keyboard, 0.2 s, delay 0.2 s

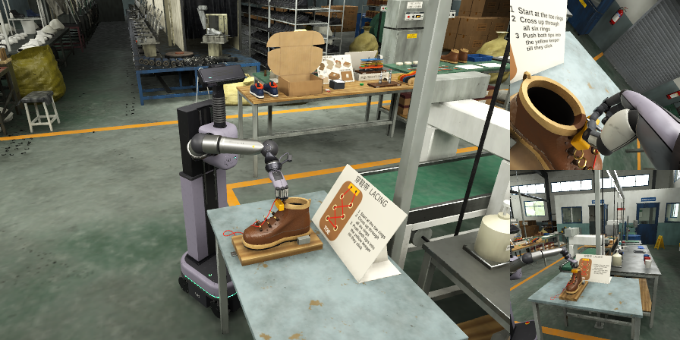R 101 751 1264, 5 100 1, 29 0 -96, 0, tips 15 32 90, 16 44 92, 6 37 57, -8 35 50. Base. Camera 968, 0 44 90, 100 1 0

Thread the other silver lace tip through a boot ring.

> f1
